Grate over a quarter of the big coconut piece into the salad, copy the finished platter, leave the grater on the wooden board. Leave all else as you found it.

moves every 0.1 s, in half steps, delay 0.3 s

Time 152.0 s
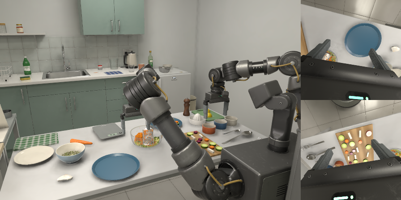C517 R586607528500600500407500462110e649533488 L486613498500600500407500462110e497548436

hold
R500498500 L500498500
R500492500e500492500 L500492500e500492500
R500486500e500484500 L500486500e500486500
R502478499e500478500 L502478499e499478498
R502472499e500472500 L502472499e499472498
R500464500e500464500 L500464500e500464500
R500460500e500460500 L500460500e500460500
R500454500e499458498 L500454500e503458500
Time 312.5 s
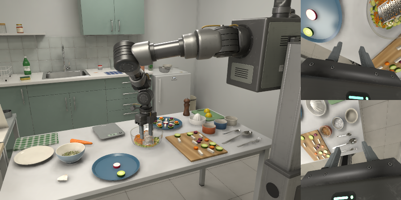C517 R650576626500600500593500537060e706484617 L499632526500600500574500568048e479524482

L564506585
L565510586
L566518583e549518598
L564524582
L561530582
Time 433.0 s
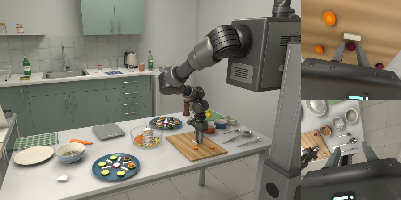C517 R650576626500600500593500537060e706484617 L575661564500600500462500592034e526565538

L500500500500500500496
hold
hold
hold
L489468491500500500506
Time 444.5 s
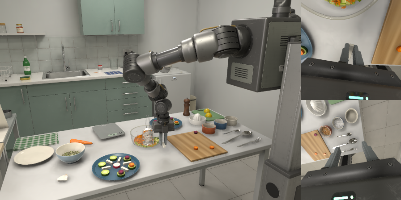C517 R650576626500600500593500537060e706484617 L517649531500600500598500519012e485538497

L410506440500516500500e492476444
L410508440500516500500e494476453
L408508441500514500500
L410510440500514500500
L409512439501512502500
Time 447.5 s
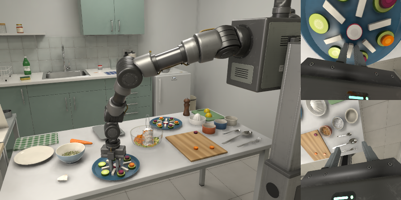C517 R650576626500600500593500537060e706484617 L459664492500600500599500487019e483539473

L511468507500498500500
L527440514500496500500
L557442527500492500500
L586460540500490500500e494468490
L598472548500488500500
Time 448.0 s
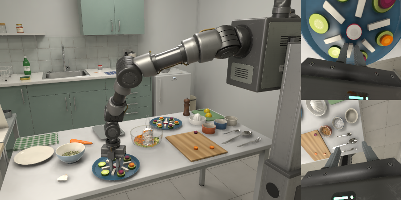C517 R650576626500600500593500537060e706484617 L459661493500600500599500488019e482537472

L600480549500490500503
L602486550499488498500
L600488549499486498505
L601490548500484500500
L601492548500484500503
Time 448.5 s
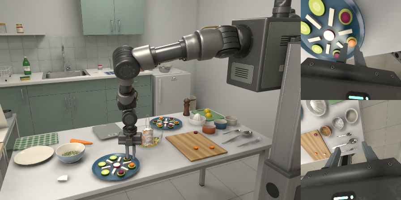C517 R650576626500600500593500537060e706484617 L481651503500600500600500497021e480529469

L602494550499484498500e507522567
L602494550499486498503e512524579
L601496551500486500500e517530582
L601498551500484500504e524534587
L601498548500484500500e534536592
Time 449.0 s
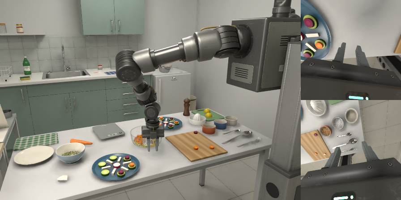C517 R650575626500600500593500537060e706484617 L508648516500600500599500511029e481534482

L601500548500484500500e543538597
L601504548500486500500e550538599
L601506551500486500500e560538599
L600508549500488500500e569538594
L601512548500488500500e576536590
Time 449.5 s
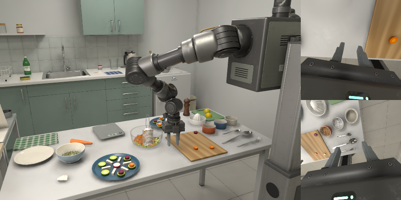C517 R650576626500600500593500537060e706484617 L535647529500600500597500525036e489543506

L590514541500488500500e573534574
L574514534500490500500e564528556
L541508520e536514530
Le511502509
L499500498
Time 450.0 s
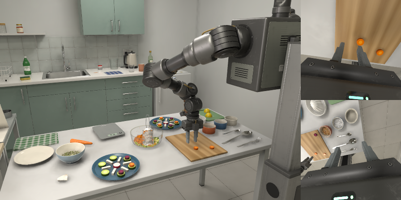C517 R650576626500600500593500537060e706484617 L562650542500600500593500536036e508553530

hold
hold
hold
hold
L500500500
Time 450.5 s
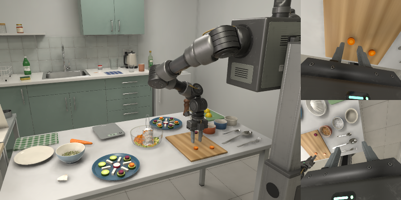C517 R650576626500600500593500537060e706484617 L567651545500600500593500538036e513555534

L500512500
L500534500
L499548498500500500496
L498548501
L500536500500500500496
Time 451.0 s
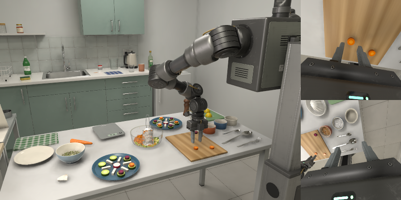C517 R650576626500600500593500537060e706484617 L567652545500600500593500538036e513555534

L500516500502500499496
L500504500502500499496
L500500500500500500496
L500500500500500500496
hold
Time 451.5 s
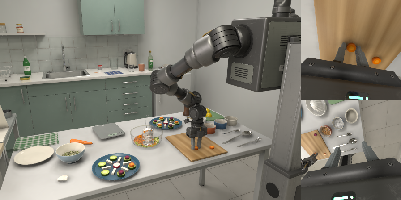C517 R650576626500600500593500537060e706484617 L567662545500600500593500538028e515561531

L500498500500500500496
hold
hold
hold
hold
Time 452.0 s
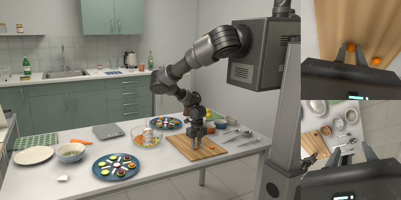C517 R650576626500600500593500537060e706484617 L567662545500600500593500538025e515561531

L489470493500498500500
L473442486
L443446473500498500500
L417464458500496500500
L402476449e421454423
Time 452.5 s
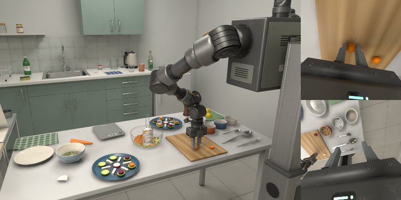C517 R650576626500600500593500537060e706484617 L566660544500600500592500538025e513559530

L398482448500498500500
L400488451500496500500
L400490451
L400492451500496500500
L400494451500494500500
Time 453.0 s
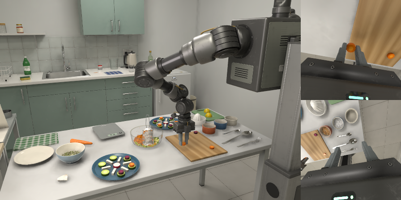C517 R650576626500600500593500537060e706484617 L545650534500600501592500540025e495548514

L399496449500494500500
L398496450500496500500e478460419
L402496452500496500500
L400498451498494501500
L399498452
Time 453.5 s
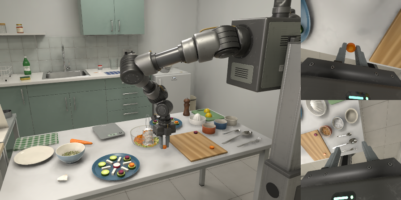C517 R650576626500600500593500537060e706484617 L518648521500600500590500545025e483538488

L399500452500496500500
L400502451500494500500
L400504451501494502500
L400506451
L402508452500496500500
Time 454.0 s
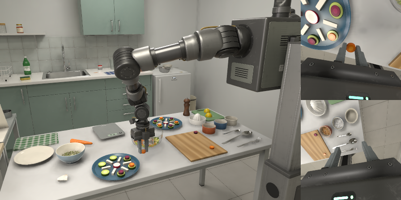C517 R650576626500600500593500537060e706484617 L490647508500600500588500548025e480529470

L400510451e500502500
L402514452500496500500e501512510
L413516459e501518517
L428514464500498503500
L458508481500498503500
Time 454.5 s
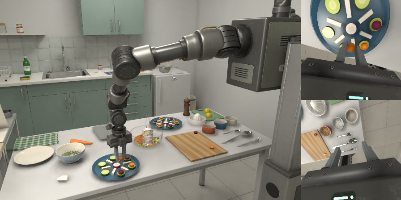C517 R650576626500600500593500537060e706484617 L463649495501600500586499552025e481528464

hold
hold
hold
hold
hold
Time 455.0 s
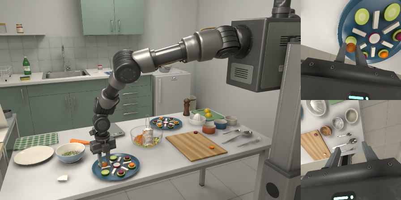C517 R650575626500600500593500537060e706484617 L448652487500600500585500553025e481532467

hold
hold
hold
L502518499
L500538500
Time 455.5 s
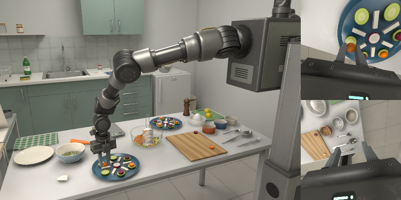C517 R650576626500600500593500537060e706484617 L448652487500600500585500553025e481532467

L500542500
L500536500500500500510
L500520500
hold
hold
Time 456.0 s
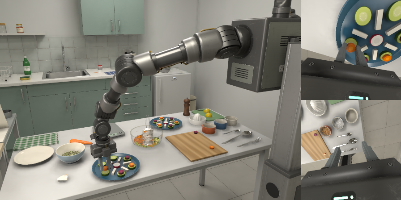C517 R650576626500600500593500537060e706484617 L448658487500600500585500553025e482537471

hold
L500500500
hold
hold
hold
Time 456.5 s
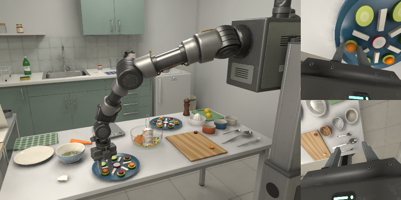C517 R650576626500600500593500537060e706484617 L448661487500600500585500553035e483540472

hold
hold
L508468506
L519440516
L540438534
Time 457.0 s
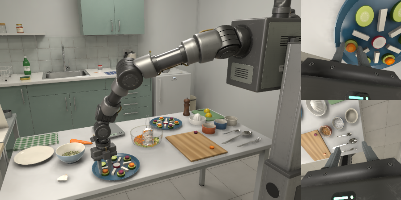C517 R650576626500600500593500537060e706484617 L448661487500600500585500553035e483540472

L564450553
L576458564
L575464567
L578470570
L580476569e496492532
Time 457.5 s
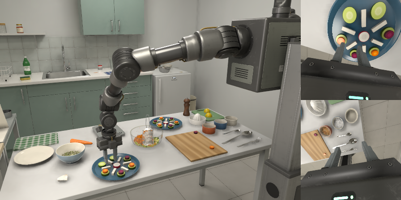C517 R650575625500600500593500537060e706484617 L457649494500600500585500553035e480529466

L580482569
L581486570
L582490569
L581492570
L580494569
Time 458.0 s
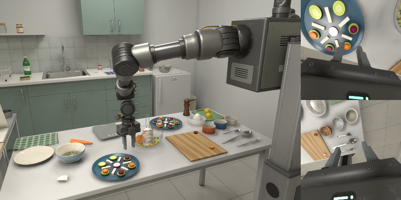C517 R650575626500600500593500537060e706484617 L477642513500600500585500553035e480526471

L581494570
L584494571
L581496570e520512588
L580498569e525514589
L582498572500500500503e531518589
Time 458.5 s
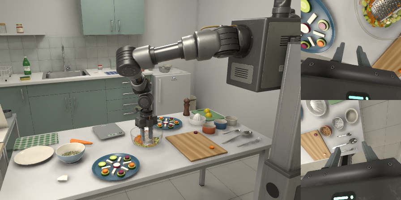C517 R650576626500600500593500537060e706484617 L499639531500600500585500553035e481530488

L581500568e537520587
L580502569e543518587
L581504570
L581506570
L582508569
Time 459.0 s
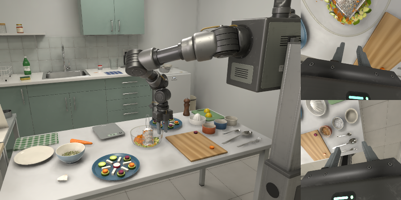C517 R650576626500600500593500537060e706484617 L521639550500600500584500554035e489535511

L580510569
L580512569
L580514569
L580518569
L580520569
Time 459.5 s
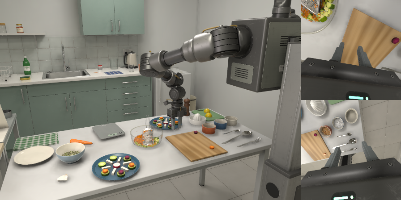C517 R650576626500600500593500537060e706484617 L543641569500600500584500554038e504540534

L578524567e592516556
L576528564e597514549
L568528558
L556526547
L532516528
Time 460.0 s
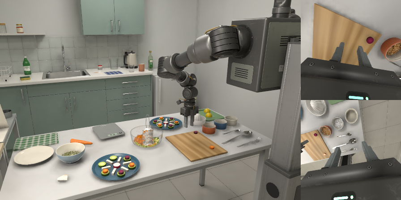C517 R650576626500600500593500537060e706484617 L564646588500600499584500554038e527546551

L511504509
hold
hold
hold
hold
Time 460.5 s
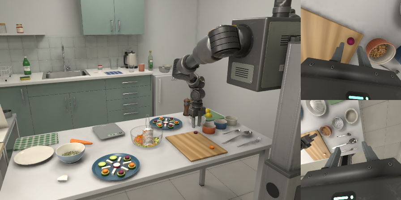C517 R650576626500600500593500537060e706484617 L576651598500600500584500554038e545549557

hold
L500504500
L499524498
L499544498500500500496
L499550498
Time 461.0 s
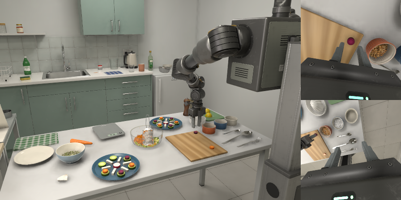C517 R650576626500600500593500537060e706484617 L576651598500600500585500553038e544549557

L498542501
L501524502500500500496
L500508500
L497500500502500499496
hold
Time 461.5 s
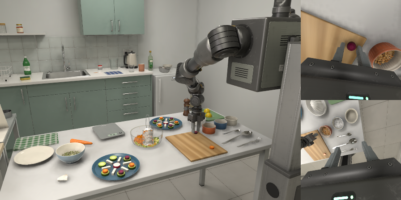C517 R650576626500600500593500537060e706484617 L576661598500600500584500554034e550555556

L500500500500500500496
hold
hold
hold
L500500500500500500496
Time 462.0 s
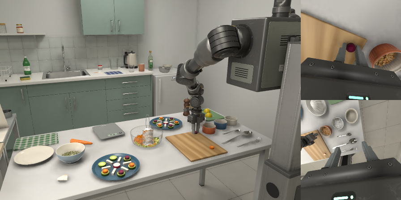C517 R650576626500600500593500537060e706484617 L576662598500600500584500554025e550556556

hold
hold
L493466495
L481436487
L458426472
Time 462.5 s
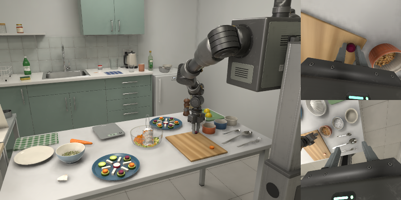C517 R650576626500600500593500537060e706484617 L576662598500600500584500554025e551556556

L438434455
L428438449
L423442447
L422450445
L418460444e415462449
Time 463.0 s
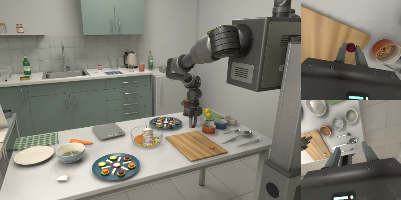C517 R650576626500600500593500537060e706484617 L568648592500600500584500553025e533547553

L414468442
L413476438
L413482438
L411486439
L413488440
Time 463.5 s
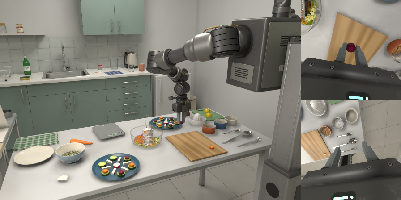C517 R650576626500600500593500537060e706484617 L547636578500600500584500553025e509537540

L411490439
L411492439e453478420
L411494439e458476420
L411496439e464478420
L411500439e470482421
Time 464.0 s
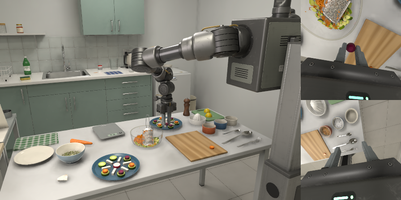C517 R650576626500600500593500537060e706484617 L523632561500600500585500553025e492532519

L411502439
L411504439
L411508439
L411510439
L413514438
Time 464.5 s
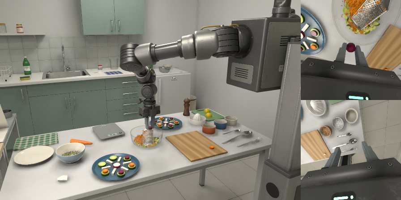C517 R650576626500600500593500537060e706484617 L499631545500600500585500553025e482527498

L411518439
L413522440
L417526442
L417532442e501508489
L417538442
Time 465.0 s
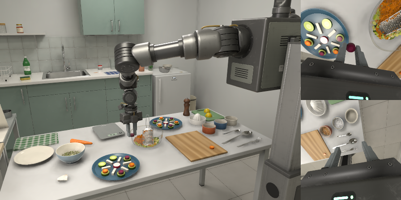C517 R650576626500600500593500537060e706484617 L475635528501600500584500553025e480526482

L418542446
L423546447
L431546453
L445540463
L468524478
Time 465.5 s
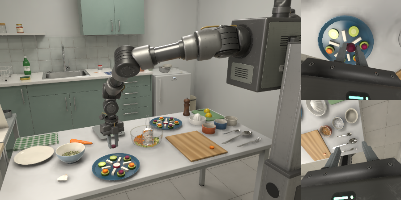C517 R650576626500600500593500537060e706484617 L452644513501600500584499554025e480530480

hold
hold
hold
L500500500
hold
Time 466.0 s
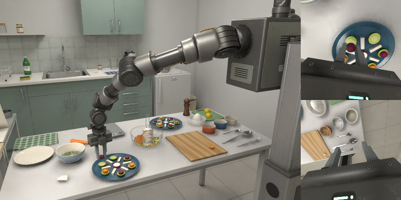C517 R650576626500600500593500537060e706484617 L441652505500600500585500553025e483539485

L500500500
hold
hold
L500518500
L500538500
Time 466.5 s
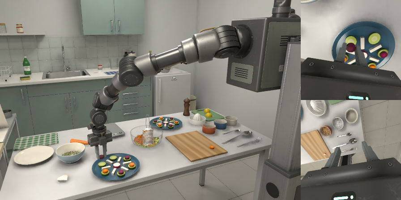C517 R650576626500600500593500537060e706484617 L441652505500600500585500553025e483539485

L500544500
L500536500501500502510
L500520500
hold
hold
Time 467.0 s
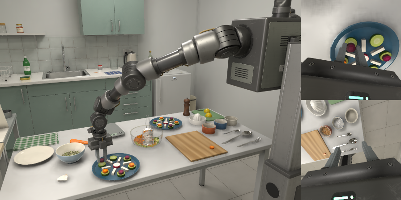C517 R650576626500600500593500537060e706484617 L441658505501600500584500554025e486546488

hold
L500500500
hold
hold
hold
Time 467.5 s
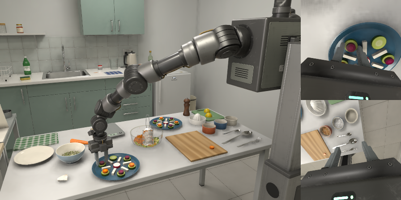C517 R650576626500600500593500537060e706484617 L441661505500600500584500554035e487549489

hold
hold
L511470504
L529444509
L561446516
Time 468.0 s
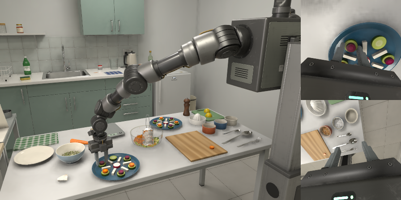C517 R650576626500600500593500537060e706484617 L441661505500600500584500554035e487549489

L593464523
L607476530499500498500
L608482532e494474481
L607486533e496482493
L607490530e498492501
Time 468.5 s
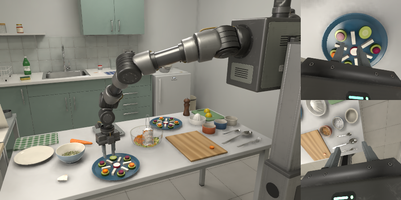C517 R650575626500600500593500537060e706484617 L452651508499600500584500554035e481535478

L608492529
L608494529
L610496530
L608496532
L607496530
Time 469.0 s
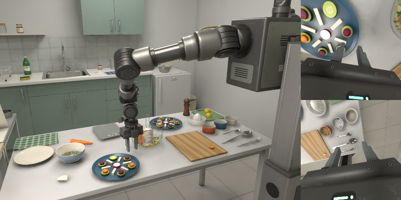C517 R650576626500600500593500537060e706484617 L481647517500600500584500554035e480531476

L607498530e511522559
L610498530
L607498530500500500503
L607500530
L607500530
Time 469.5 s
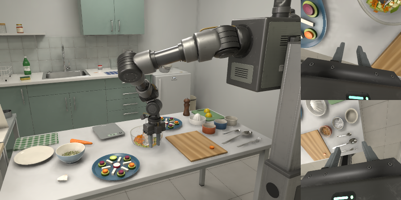C517 R650576626500600500593500537060e706484617 L510646524500600500584500554035e482536487

L607502530
L608502532e556536597
L607504530e564534597
L607504530e575534594
L606508528e581536586
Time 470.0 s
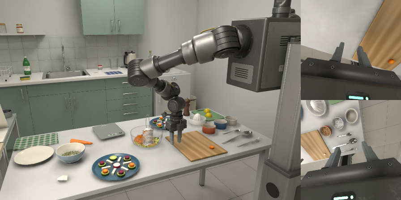C517 R650576626500600500593500537060e706484617 L536646532500600500584500554038e491546508

L608508529e588536582
L606512528e593534573
L604512530e597530565
L596512526e592520559
L578512521e579502553
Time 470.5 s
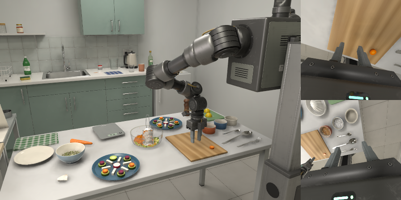C517 R650576626500600500593500537060e706484617 L565648540500600500584500554038e512556532

L544508512e547494534
hold
L500500500
hold
hold
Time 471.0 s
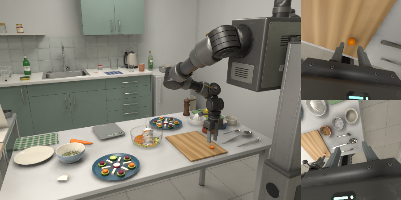C517 R650576626500600500593500537060e706484617 L590651547500600500584500554038e533559547

hold
L500524500
L500546500500500500496
L499552498
L499542498
